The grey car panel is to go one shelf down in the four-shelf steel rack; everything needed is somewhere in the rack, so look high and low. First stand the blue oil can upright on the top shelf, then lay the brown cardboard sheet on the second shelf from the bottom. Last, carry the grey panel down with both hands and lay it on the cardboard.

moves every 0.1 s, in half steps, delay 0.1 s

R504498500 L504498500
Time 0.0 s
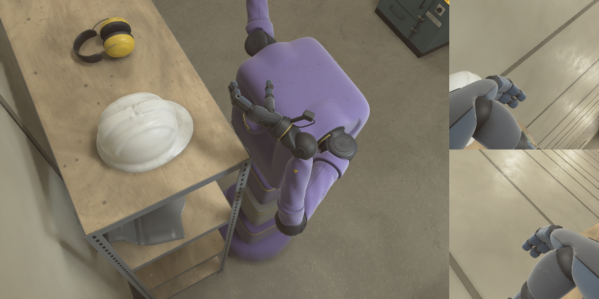C563 R493705511430493429433474569083t517489604i526592607m507592607e539761584 L524705399473482595594517530083t517511604i526408607m507408607e561787338

Lt500502499i500498499m500498499
Lt500508497i500492496m500492496
Lt499514492i500485491m500485491
Lt498516489i500484489m500484489
Lt499513490i500486490m500489492
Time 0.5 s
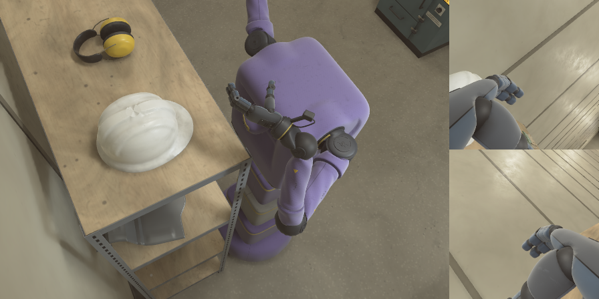C563 R493705511430493429433474569083t517489604i526592607m507592607e539761584 L524705399473482595594517530083t516520600i526398601m507398601e561787338

Lt499508493i500492493m500492493
Lt500504496
hold
Rt500501500i500499500m500499500 Lt501500499i500501501m500501501
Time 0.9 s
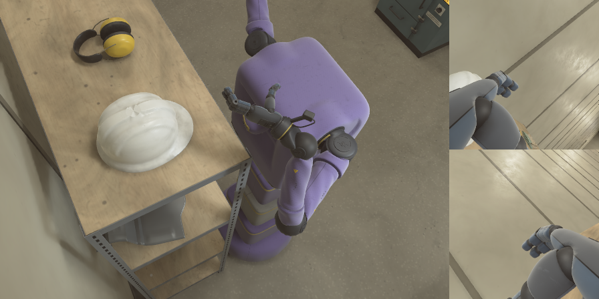C563 R493705511430493429433474569083t517489604i526592607m507592607e539761584 L524705399473482595594517530083t515531591i526388593m507388593e561787338

R490506506496496495500t500511501i500488500m500488500 L499506487498496496500t502498502i500501500m500501500
R469518513493490488500 L491520467496492491500t501493504i500506503m500503502
R446532522488484481500t500515501i500489500m500489500 L484528450495488487500t501498502i500504503m500504503
R430544529483480474500t500506500i500494500m500494500 L482532445491488484500t500495503i500505502m500502501
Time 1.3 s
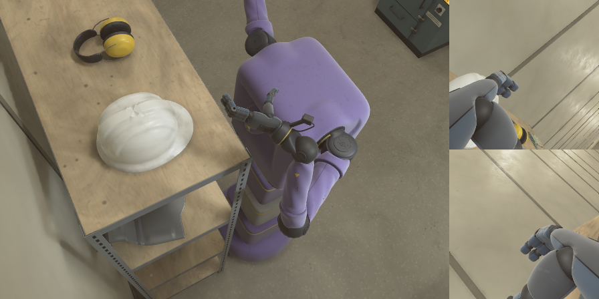C563 R488708513433494426428481567068t517499605i526582607m507582607e535764585 L522708394469485594593513533083t517527593i526390594m507390594e562788336

R429558533483482468500t500512501i500493500m500496500 L482534445491486484500t500486508i500513505m500506503
R442570537484492466500t500504500i500495500m500495500 L484534444491486484500t500499500i500502501m500500501
R455580538488500464500i500495500m500495500 L486534443491486484500t500492505i500509504m500503502
R468586537492508464500t500511499i500492499m500496500 L486534443493486483500t500507496i500496499m500495499
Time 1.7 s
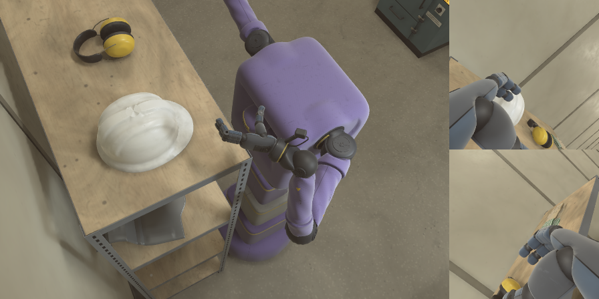C563 R474722520440500420420507560052t517508606i526575607m507575607e514781583 L517716382458495591591505542083t517521597i526396597m507396597e569790332

R479578532495510467500t501525496i500483497m500491499 L486530450494488485500t500499501i500503502m500500501
R487560527496510474500t500498500i500500499m500500499 L490522461495490489500t500507495i500495498m500495498
R492548523497510477500i500503500m500503500e502526499 L494516470496492491500t500505497
R494546522498510479500e524520516 L496516474494492491500
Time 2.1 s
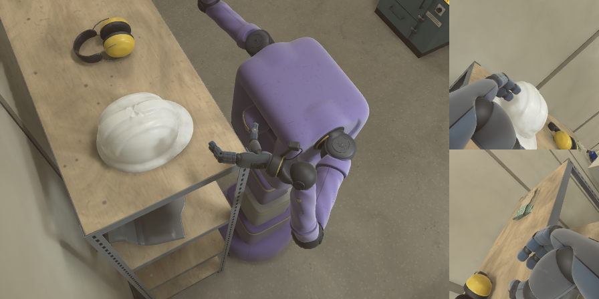C563 R468738526437510423427527563034t517519605i526568606m507568606e495794572 L513722372451503587587497550083t517524596i526394597m507394597e574791330

R496544521499508481500e530520520 L497514476495494493500
R495542519499508481500e527520519 L496516474497494493500
R492540516499508481500e529514518 L493518473497492493500
R492540516499508481500e529516518 L491516473497492493500
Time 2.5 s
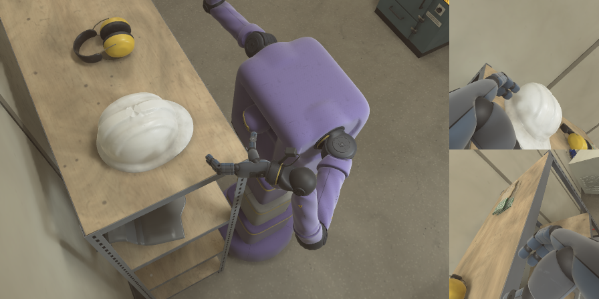C563 R466748530434518427436537567049t517508606i526573606m507573606e500799576 L511726366447509584584494554083t517527594i526392596m507392596e577792329

R492544516499508481500e528520517 L493516473497494493500
R490552519496510480500e529524514 L492520471494492491500
R489558522495510478500e529530512 L491524467494490491500
R486566523497510476500e528536510 L491528463494490490500
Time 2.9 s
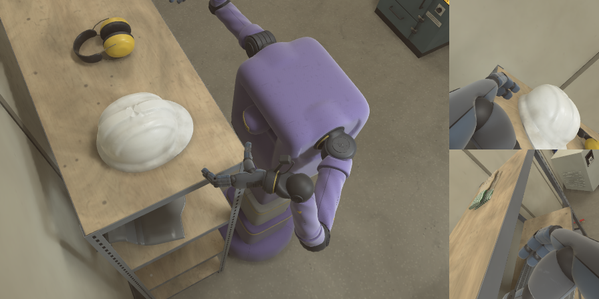C563 R464759534433526431447548570050t517508606i526573606m507573606e506803579 L508731360443515581580491559083t517527594i526392596m507392596e579792328

R479582524494512474500e530548505 L488536455495488487500
R474592521490512476500e543554506 L487542451495486487500
R471596518490512480500e546558503 L487548451494486490500
R471596514489512483500e545560499 L491550456494486490500
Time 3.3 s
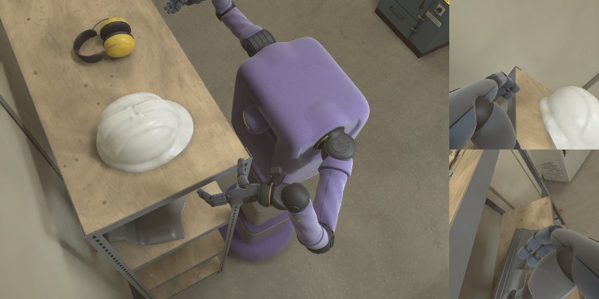C563 R458778539432534435462560571050t517508606i526573606m507573606e514813581 L505740350437523574574486566083t517527594i526392596m507392596e582794326

R469598508487512488500 L490552459494486491500
R467598503484512493500 L490554461494486491500
R467598498483510496500 L491556463493486494500
R466598496484510498500 L494558464493486494500
